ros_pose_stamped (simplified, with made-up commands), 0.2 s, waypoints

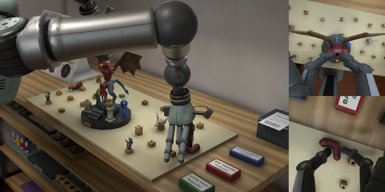R 524 -352 35, 7 -15 -99, -93 -38 -1, 24, tips 0 -22 145, 23 103 129, 0 19 147, -23 100 131. L 490 10 258, 36 3 -93, 10 -100 0, 8, tips 0 14 145, 23 -102 129, 0 -12 146, -23 -101 130. Base. Camera -264 -1044 638, 61 69 -39, 75 -66 0
right_pose: {position: {x: 0.5237, y: -0.3521, z: 0.0347}, orientation: {x: 0.826, y: -0.557, z: 0.071, w: 0.041}}
right_gripper: {position: 0.0240}
right_thumb: {thumb_x: 0.0000, thumb_y: -0.0223, thumb_z: 0.1447}
right_index: {index_x: 0.0230, index_y: 0.1025, index_z: 0.1289}
right_middle: {middle_x: 0.0000, middle_y: 0.0194, middle_z: 0.1469}
right_ring: {ring_x: -0.0230, ring_y: 0.1001, ring_z: 0.1315}
left_pose: {position: {x: 0.4896, y: 0.0098, z: 0.2576}, orientation: {x: -0.982, y: -0.048, z: -0.182, w: 0.009}}
left_gripper: {position: 0.0081}
left_thumb: {thumb_x: 0.0000, thumb_y: 0.0137, thumb_z: 0.1451}
left_index: {index_x: 0.0230, index_y: -0.1023, index_z: 0.1293}
left_middle: {middle_x: 0.0000, middle_y: -0.0121, middle_z: 0.1465}
left_ring: {ring_x: -0.0230, ring_y: -0.1015, ring_z: 0.1299}
base: {forward: 0.0000, left: 0.0000, turn_left: 0.000}

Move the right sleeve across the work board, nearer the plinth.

right_pose: {position: {x: 0.5237, y: -0.3519, z: 0.0344}, orientation: {x: 0.827, y: -0.557, z: 0.071, w: 0.041}}
right_gripper: {position: 0.0141}
right_thumb: {thumb_x: 0.0000, thumb_y: -0.0173, thumb_z: 0.1447}
right_index: {index_x: 0.0230, index_y: 0.1023, index_z: 0.1291}
right_middle: {middle_x: 0.0000, middle_y: 0.0135, middle_z: 0.1470}
right_ring: {ring_x: -0.0230, ring_y: 0.1034, ring_z: 0.1283}
left_pose: {position: {x: 0.4900, y: 0.0097, z: 0.2572}, orientation: {x: -0.982, y: -0.048, z: -0.182, w: 0.009}}
left_gripper: {position: 0.0083}
left_thumb: {thumb_x: 0.0000, thumb_y: 0.0135, thumb_z: 0.1453}
left_index: {index_x: 0.0230, index_y: -0.1024, index_z: 0.1292}
left_middle: {middle_x: 0.0000, middle_y: -0.0115, middle_z: 0.1470}
left_ring: {ring_x: -0.0230, ring_y: -0.1021, ring_z: 0.1292}
base: {forward: 0.0001, left: 0.0000, turn_left: 0.000}
